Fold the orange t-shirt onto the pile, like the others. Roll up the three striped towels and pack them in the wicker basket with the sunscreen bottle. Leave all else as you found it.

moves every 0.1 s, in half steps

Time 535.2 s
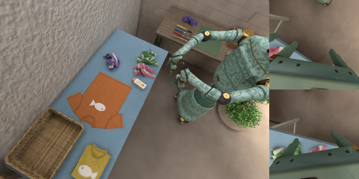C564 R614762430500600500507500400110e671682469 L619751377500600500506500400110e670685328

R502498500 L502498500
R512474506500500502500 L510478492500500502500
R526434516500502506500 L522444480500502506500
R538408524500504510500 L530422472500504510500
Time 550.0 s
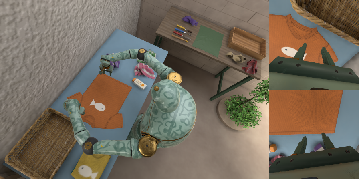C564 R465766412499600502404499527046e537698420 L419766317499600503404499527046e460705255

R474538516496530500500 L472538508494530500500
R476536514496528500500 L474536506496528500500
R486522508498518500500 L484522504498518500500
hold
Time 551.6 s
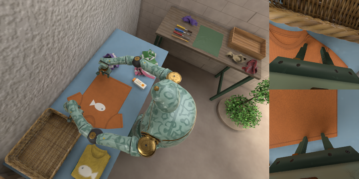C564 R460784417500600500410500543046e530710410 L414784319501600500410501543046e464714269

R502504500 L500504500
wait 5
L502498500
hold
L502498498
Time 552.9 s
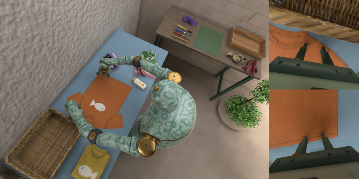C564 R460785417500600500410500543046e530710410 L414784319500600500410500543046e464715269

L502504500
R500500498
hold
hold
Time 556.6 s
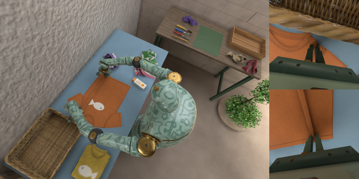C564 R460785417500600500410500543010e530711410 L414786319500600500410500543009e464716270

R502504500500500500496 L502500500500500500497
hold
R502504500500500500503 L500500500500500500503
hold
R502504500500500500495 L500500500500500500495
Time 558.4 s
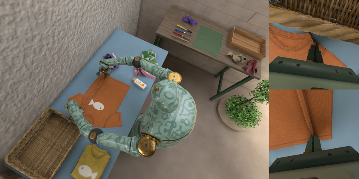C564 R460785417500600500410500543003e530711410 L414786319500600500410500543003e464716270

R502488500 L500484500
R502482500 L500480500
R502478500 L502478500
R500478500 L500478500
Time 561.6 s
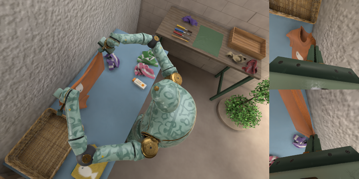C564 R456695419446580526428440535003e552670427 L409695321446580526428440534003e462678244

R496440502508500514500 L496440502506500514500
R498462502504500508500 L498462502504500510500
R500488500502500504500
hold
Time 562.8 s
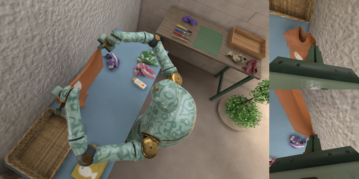C564 R455688419442576528431435533003e553668426 L409688321442577527431436533003e462675244

L502500500
hold
hold
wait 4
R480498510502500502500 L480498510502500504500
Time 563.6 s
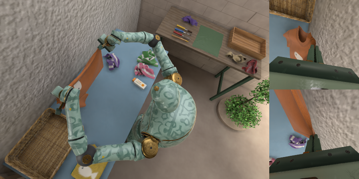C564 R455688420442576528431435533003e553668426 L408688321442576528431435533003e462675244

R458498520502500506500 L458496520504500506500
R448498526504500508500 L448498524504500508500
R450498526504500508500 L448498524504500508500
R452496524504500508500 L452496522504500508500
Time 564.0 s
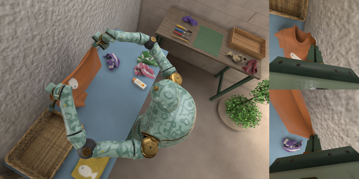C564 R443688425438573529434432531003e547669423 L397688327439573530434432531003e461677251

R458496520504500508500 L458498520504500508500
R488508506502500504500 L488510506
R522520490500500500500 L522520490498498500500
R540524482498500496500 L538522480498500496500
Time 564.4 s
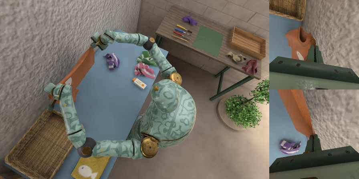C564 R443691425437572530435431531003e545671423 L396691327437572529435431531003e461679253

R542524482496500494500 L540524480498500494500
R538528482496500494500 L538528482496500494500
R538530482498500494500 L538530482496500494500
R538526482498500492500 L538526482496500492500
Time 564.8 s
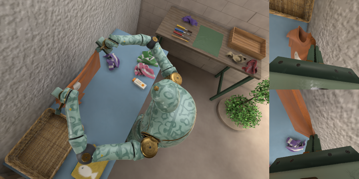C564 R450697422440575529433433532003e551673427 L404697324440575528433433532003e461681245

R538522480496500492500 L538522480496500492500
R538522480496500494500 L536522480496500492500
R538524484496500492500 L536524482496500492500
R538524484496500492500 L538524482496500494500
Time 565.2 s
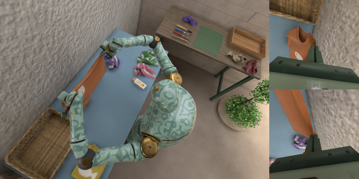C564 R459703418445579526429439534003e555674430 L413703319444579526429439534003e461683240

R538524482496500494500 L538524482498500494500
R538524480496500494500 L536524482498500492500e506494476
R538524482496500492500 L538524482496500492500e506494478
R536524484498500492500 L538522482496500492500
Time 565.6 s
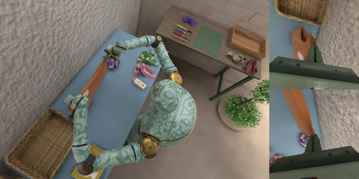C564 R468708414449582524426443535003e560675432 L421708316448582525426443535003e463682235

R536524482496500492500 L536524482496500492500
R538528480496500492500 L536530482496500492500
R540534482496500492500 L538536480496500492500
R540538482496500490500 L540538480496500492500
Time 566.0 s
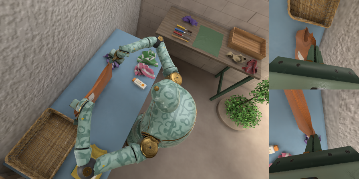C564 R476716410453586522423448537003e563677434 L429716311453585522423448537003e464684230

R540538480496500490500 L540536482494500490500
R538538480496500490500 L538536482494500490500
R538538482494500490500 L538538482496500490500
R538536482494500492500 L538538480496500490500
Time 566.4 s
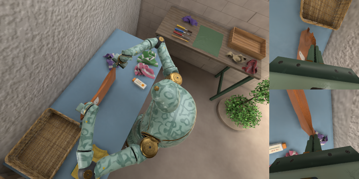C564 R484724406460589519419455539003e566680436 L438724308459589519419455538003e465686227

R540536480496500492500 L540538480496500490500
R540538482496500490500 L538538482496500490500
R540538482496500490500 L538538482494500490500
R538536482496500490500 L538536482494500492500
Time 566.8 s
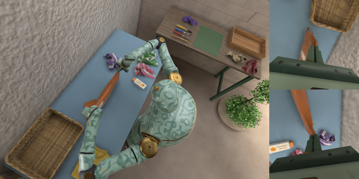C564 R493733402465592517417462540003e569683437 L446733304466593516416462540003e466688223

R540536480496500490500 L538536480496500492500
R540538480494500490500 L540538480496500490500
R540538480494500492500 L540538482496500490500
R538536482496500492500 L538538482496500490500
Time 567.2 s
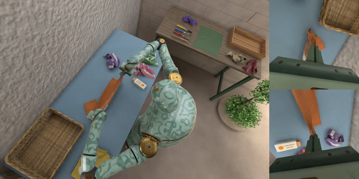C564 R501742398471595513414468541003e571686438 L454741300472595514414469540003e467691221

R538536482496500490500 L538538480494500490500
R538538482496500490500 L538538482496500492500
R538538482496500492500 L538538482496500492500
R536536482496500492500 L536538482496500492500
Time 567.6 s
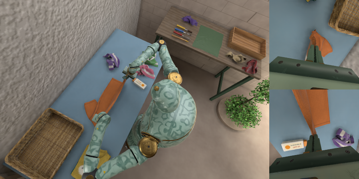C564 R509750394478597511413475542003e573690439 L463750296478597510412475541003e468695218

R536538482496500492500 L536538482496500492500
R536538482496500492500 L536538484496500492500
R536538482496500492500 L536538484496500492500
R536538484496500492500 L536536482496500492500
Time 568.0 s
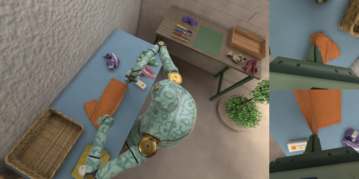C564 R517759390483598508411482542003e574694439 L471759292483598508411482542003e469699217

R538538484496500492500 L536538482496500492500
R538536482496500492500 L536538482496500492500
R536536482496500492500 L536538482496500492500
R536538482496500492500 L536538482496500492500
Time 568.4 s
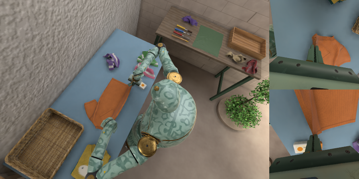C564 R525768386489599505410488543003e576699439 L479768288489599505410488542003e470703216

R536538482496500492500 L536538482496500492500
R536538484496500492500 L536538482496500492500
R536534484496500492500 L534536484498500492500
R528528486 L528528488498500494500
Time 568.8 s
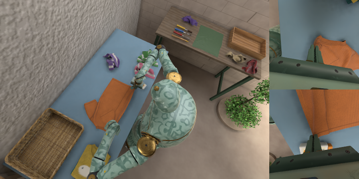C564 R533776383495600503410494543003e576703439 L486776284495600502410495542003e471708215

R522520488498500496500 L522520490498500496500
R520516490498500496500 L520516490498500496500
R520516492498500496500 L518516490498500496500
R520518492498500496500 L518518490
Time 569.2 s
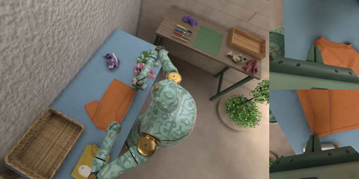C564 R537780381498600501410497543003e577706439 L490780282498600501410497543003e472710214

R518518490498500496500 L520518490498500496500
R518516490 L520516492
R518514492498500498500 L518516492498500496500
R512508494
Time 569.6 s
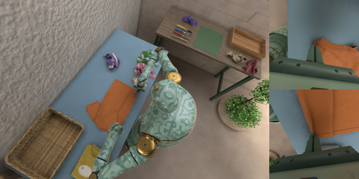C564 R541784379499600500410499543003e578709438 L494784281500600500410500543003e473713214

L504502498
hold
R500500500500500498500
hold
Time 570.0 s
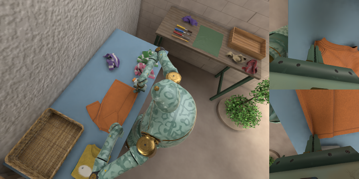C564 R541784379500600500410500543003e578709438 L494784281500600500410500543003e473713214

hold
hold
hold
L500500500
L500502500
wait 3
R502498500500500500510 L502498500500500500510
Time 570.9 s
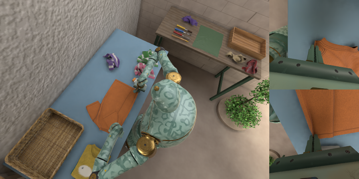C564 R541784379500600500410500543003e577709438 L494784281500600500410500543003e473713214

R504498498500500500525 L504498498500500500525
R506496498 L504496498
R504492498500500500506 L504492498500500500506
R500486500 L502486500
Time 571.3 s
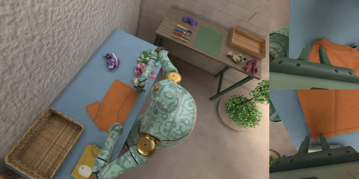C564 R541783379500600500410500543034e578708438 L495783280500600500410500543034e473713214

R500488500 L500490500
hold
hold
hold
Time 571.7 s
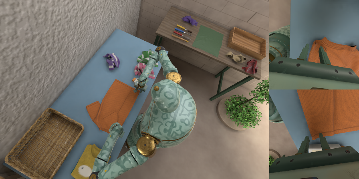C564 R541781379500600500410500543034e578708438 L495782280500600500410500543034e473712214

R478488510500500500507 L480480518500500500507
R456478522500500500509 L458462536500500500509
R446476526 L450456544
R448476526 L450458544
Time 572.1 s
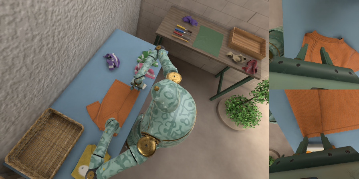C564 R532777383500600500410500543043e576705439 L486774288500600500410500543043e469708218

R450474524 L452458542
R448474524500500500503 L452456542500500500503
R448474524 L452456542
R448476526 L450460544
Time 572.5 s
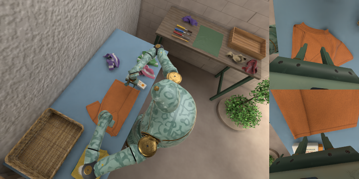C564 R520771388501600500410501543046e572701438 L475765297501600500409501543046e465702226

R446486528 L448472552
R442496528 L446482560
R440500528 L446488564
R440500530 L446488564
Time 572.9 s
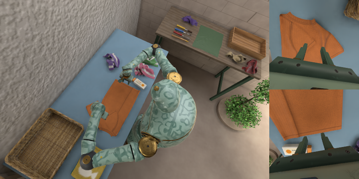C564 R507770395501600499410501543046e566700437 L463761311501600499410501543046e461700238

R440498528 L446488564
R440498528 L444488564
R440500530 L444488564
R446500528 L448490558
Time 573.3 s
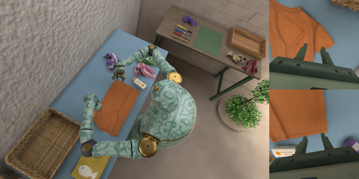C564 R494770401501600499410501543046e558700434 L450758325501600499410502543046e460699253

R468498516 L470494536
R490498504 L492498512
hold
hold
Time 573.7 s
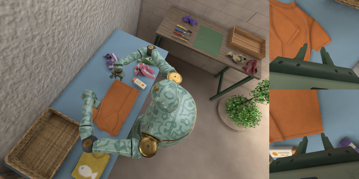C564 R491770402501600499410501543046e555700432 L448758328501600500410501543046e460699258

R498518502500500502496 L486530506
R494536504500500500492 L474560516500500500497
R492542506 L472572518
R492540504502500500496 L470570518
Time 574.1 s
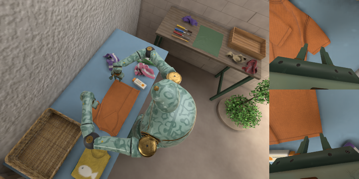C564 R490778403501600500410501543034e554703431 L442771331501600499410502543043e461706262

R494540504 L472570518
R494540504500500502497 L472570518
R492542506 L472570520
R494540504 L474566518
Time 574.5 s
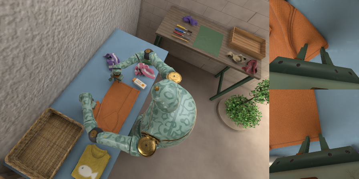C564 R488786404500600500410500543031e552708430 L436786335501600499410502543043e464715271

R498536502 L484550510
R500546502 L492544502500500502497
R500556502 L494552502
R492508504 L492508504
